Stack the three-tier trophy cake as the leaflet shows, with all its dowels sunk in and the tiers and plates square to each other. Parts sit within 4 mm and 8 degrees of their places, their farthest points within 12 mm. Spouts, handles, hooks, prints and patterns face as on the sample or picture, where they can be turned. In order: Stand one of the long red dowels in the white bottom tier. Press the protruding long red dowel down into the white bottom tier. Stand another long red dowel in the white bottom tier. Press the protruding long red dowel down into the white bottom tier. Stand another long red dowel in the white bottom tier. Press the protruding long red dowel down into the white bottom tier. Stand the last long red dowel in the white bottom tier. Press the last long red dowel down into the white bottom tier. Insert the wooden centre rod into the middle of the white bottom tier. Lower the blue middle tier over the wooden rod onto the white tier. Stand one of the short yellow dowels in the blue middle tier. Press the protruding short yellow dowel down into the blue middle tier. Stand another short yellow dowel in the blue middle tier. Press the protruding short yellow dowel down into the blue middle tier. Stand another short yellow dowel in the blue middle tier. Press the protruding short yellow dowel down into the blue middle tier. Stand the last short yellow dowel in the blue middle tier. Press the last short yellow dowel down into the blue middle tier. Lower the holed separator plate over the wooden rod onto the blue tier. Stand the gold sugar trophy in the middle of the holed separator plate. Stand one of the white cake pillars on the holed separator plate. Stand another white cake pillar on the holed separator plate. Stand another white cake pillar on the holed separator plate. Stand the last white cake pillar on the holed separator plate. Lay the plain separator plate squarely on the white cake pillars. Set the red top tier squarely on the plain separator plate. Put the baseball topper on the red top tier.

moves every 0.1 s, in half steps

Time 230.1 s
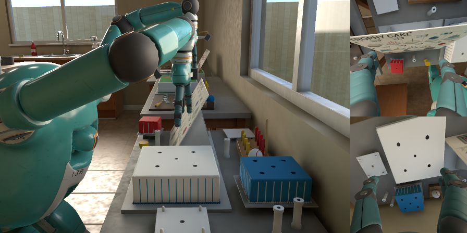C514 R504555469500600500518500598126t500425646i512574647m488574647e480509399 L515533573500600500483500401126t500575645i512426647m488426647e444491591

hold
Lt500502499i500498499m500498499
Lt500510494i500490495m500490495
Lt500519488i500480489m500480489
Lt500523483i500476484m500476484
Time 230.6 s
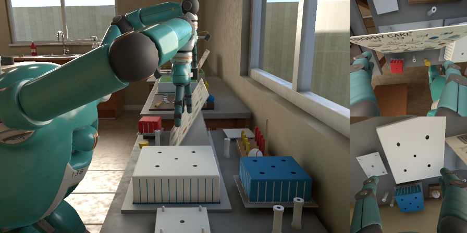C514 R504555469500600500518500598126t500425646i512574647m488574647e480509399 L515533573500600500483500401126t500588638i512413640m488413640e444491591

Lt500518485i500480486m500480486
hold
hold
hold
R499500498 Lt500499501i500501500m500501500
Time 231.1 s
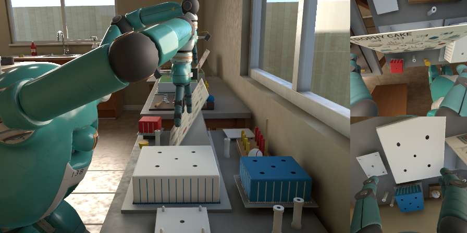C514 R504555469500600500518500598126t500425646i512574647m488574647e480509399 L515533573500600500483500401126t500601626i512398629m488398629e444491591

R495500487500492498500 L502500499t500491508i500510506m500510506
R490498471503484497500 L505500497t500488510i500513508m500513508
R484496447506472493500 L507502497t500488510i500513509m500513509
R476494425508460492500 L507502497t500488509i500511508m500511508
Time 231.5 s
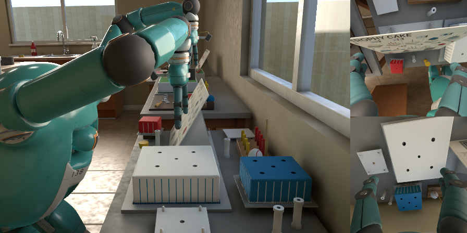C514 R502554463503600503505497600126t500425646i512574647m488574647e478511391 L516534573500600500483500401126t500591635i512409636m488409636e445491591

R471492411509452490500 L505500497t500489508i500512508m500512508
R468492406509450488500e441516392 L505500497t500488507i500514508m500514508
R467492404509448488500e428518393 L507500497t500489506i500514506m500514506
R467492404509448488500e419524399 L507500497t500490504i500513504m500513504
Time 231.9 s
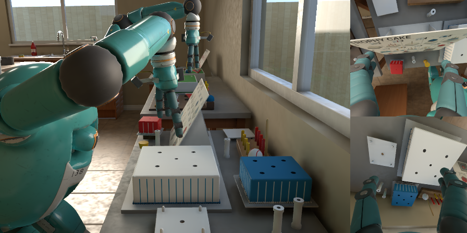C514 R495552443510599512468491594126t500425646i512574647m488574647e466515367 L517534572501600499483500401126t500578644i512424645m488424645e446491590

R469494403509448490500e411526407 L507502497t500493502i500510502m500510502
R469494404509448490500e401524415 L505502497t500494500i500513500m500513500
R469492404509446488500e392518428 L505500497t500496500i500512500m500512500
R471492405507446487500e387514439 L507502497t500494500i500511500m500511500
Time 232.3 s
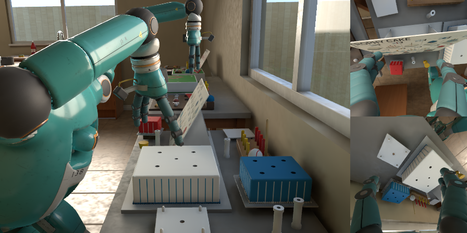C514 R488551422512596524433490574126t500425646i512574647m488574647e443520348 L518534572500600499483500401112t500569646i512440647m488440647e447490589

R471492403507448487500e384508453 L507500497t500490500i500511500m500511500
R471494403509448488500e381498466 L507500497t500490500i500511500m500511500
R469494404509446488500 L507502497t500491500i500511500m500511500
R470492407509448488500 L507502497t500491500i500511500m500511500
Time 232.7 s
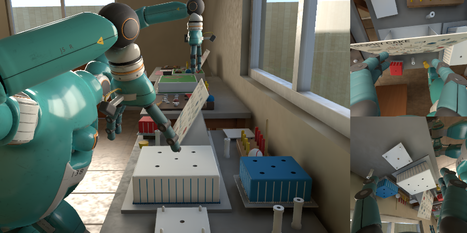C514 R482549401510593535409494541126t500425646i512574647m488574647e418520340 L520534571500600500483500401089t500558646i512452647m488452647e448490588

R476494418507454489500 L506502499t500491500i500512500m500512500
R479496431504462491500 L506502499t500491500i500512500m500512500
R485496451503472495500 L507502497t500491500i500512500m500512500
R491498469503482497500 L505500497t500490500i500512500m500512500
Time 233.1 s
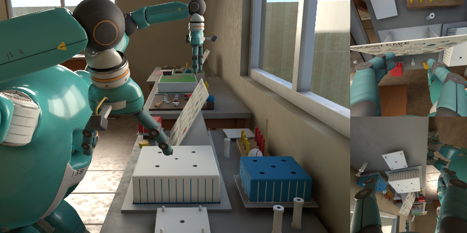C514 R477548386505591541401500514126t500425646i512574647m488574647e405517341 L521534571500600500483500401065t500548646i512465647m488465647e449489587

R497500485500490498500 L504500499t500490500i500512500m500512500
R499500496 Lt500491500i500506500m500506500
L500500500t500488500i500505500m500505500
Lt500488500i500502500m500502500
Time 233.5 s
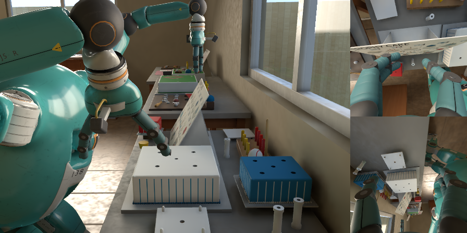C514 R476548384504591542400500510126t500425646i512574647m488574647e405517341 L522534571500600500483500401044t500536646i512475647m488475647e450489587

Li500501500m500501500
Lt500491498i500508498m500508498 B500501500
Lt500495500i500501500m500501500 B501505498
Lt500497500i500499500m500499500 B503510496
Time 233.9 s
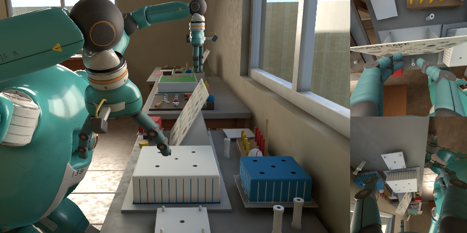C514 R476548384505591542400500510126t500425646i512574647m488574647e405517341 L522534571501600500483500401027t500525645i512480646m488480646e450489587

B505516494
B506522493
B507527491
B508531489
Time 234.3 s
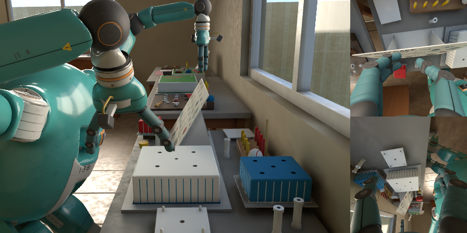C514 R478548391505591542401500512126t500425646i512574647m488574647e406517350 L528534577501600500481500402030t500524646i512477647m488477647e456489594

B509533488
B510534488
B510535488
B509534487
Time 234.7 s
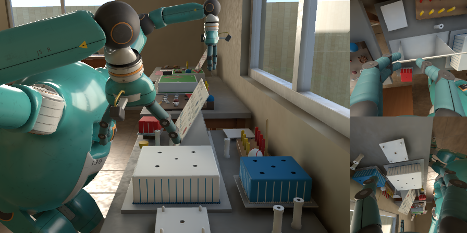C514 R482548402507591542401500516126t500425646i512574647m488574647e408517363 L538534586500600500477500403030t500524646i512477647m488477647e468489606

B509532488
B508529489
B507526491
B506521493
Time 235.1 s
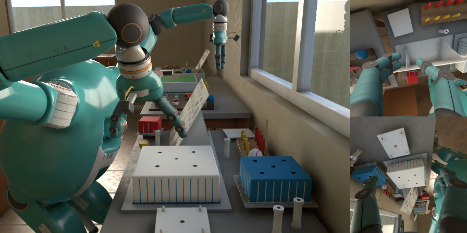C514 R485548411508591541402500519126t500425646i512574647m488574647e410517375 L548535593500600500474500403030t500524646i512477647m488477647e478489616

B504516495
B502510496
hold
hold
